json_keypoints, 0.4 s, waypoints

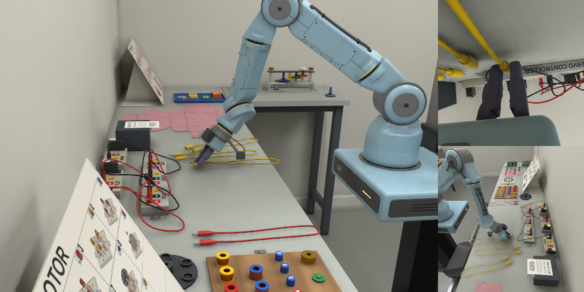R 583 -135 26, 60 16 -78, -25 97 0, 11. Base. Camera 711 1104 511, -14 -93 -33, -99 14 2
{"arm": {"points": [511.1, -153.6, 120.1, 587.1, -149.6, 26.1, 579.5, -119.9, 26.2]}, "base": [0.0, 0.0, 0.000]}

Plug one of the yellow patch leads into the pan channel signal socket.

{"arm": {"points": [514.4, -137.3, 181.6, 590.5, -127.9, 88.8, 594.5, -109.7, 96.0]}, "base": [0.0, 0.1, 0.000]}
